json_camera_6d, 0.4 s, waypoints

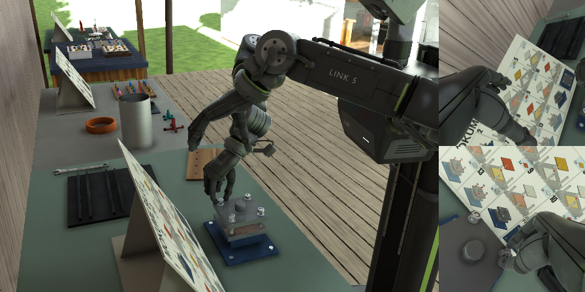R 3 126 952, 0 91 42, -84 23 -50, 8, tips 13 25 105, 13 54 106, 6 38 64, -8 34 56, -18 34 50. L 5 -2 730, 0 91 42, 98 9 -18, 81, tips 13 10 103, 18 -89 104, 3 -90 105, -11 -90 102, -24 -88 86. Base. Camera 619, 0 -91 -42
{"right": {"position": [0.003, 0.126, 0.952], "rotation": [0.548, 0.353, -0.758, -0.837, 0.230, -0.497], "gripper": 0.008, "thumb": [0.013, 0.025, 0.105], "index": [0.013, 0.054, 0.106], "middle": [0.006, 0.038, 0.064], "ring": [-0.008, 0.034, 0.056], "little": [-0.018, 0.034, 0.050]}, "left": {"position": [0.005, -0.002, 0.730], "rotation": [0.199, -0.413, 0.889, 0.980, 0.085, -0.180], "gripper": 0.081, "thumb": [0.013, 0.010, 0.103], "index": [0.018, -0.089, 0.104], "middle": [0.003, -0.090, 0.105], "ring": [-0.011, -0.090, 0.102], "little": [-0.024, -0.088, 0.086]}, "base": [0.000, 0.000, 0.000]}

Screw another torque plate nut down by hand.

{"right": {"position": [0.003, 0.126, 0.953], "rotation": [0.548, 0.353, -0.758, -0.837, 0.231, -0.497], "gripper": 0.001, "thumb": [0.001, 0.030, 0.105], "index": [0.024, 0.048, 0.106], "middle": [0.006, 0.037, 0.063], "ring": [-0.008, 0.034, 0.056], "little": [-0.017, 0.034, 0.049]}, "left": {"position": [0.004, -0.002, 0.730], "rotation": [0.199, -0.413, 0.889, 0.980, 0.085, -0.180], "gripper": 0.081, "thumb": [0.013, 0.010, 0.103], "index": [0.018, -0.089, 0.104], "middle": [0.003, -0.090, 0.105], "ring": [-0.011, -0.090, 0.102], "little": [-0.024, -0.088, 0.086]}, "base": [0.000, 0.000, 0.000]}
